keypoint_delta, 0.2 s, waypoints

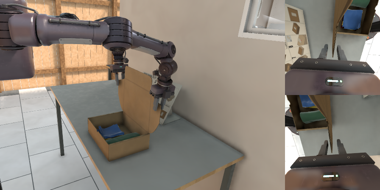R 101 392 905, -11 98 17, 85 0 53, 30. L -120 390 1258, 11 98 -17, -85 0 -53, 30. Base. Camera 1461, 2 34 94, 100 -6 0

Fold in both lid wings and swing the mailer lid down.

R498500499 L499501500500500499500500499 B500500500
